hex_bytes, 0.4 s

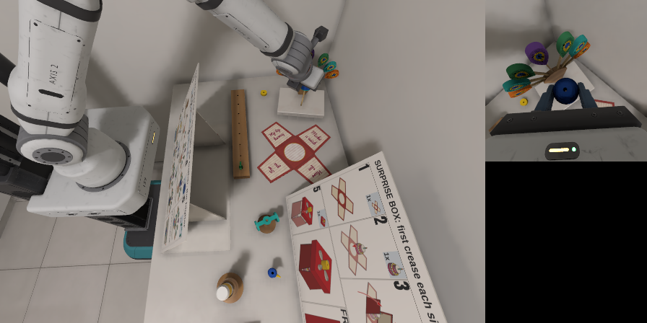R 160 512 511, 36 83 44, 77 0 -64, 46. Camera 636, -7 90 44, 100 7 0

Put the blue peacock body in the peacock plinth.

7AD80387F8008008009ED
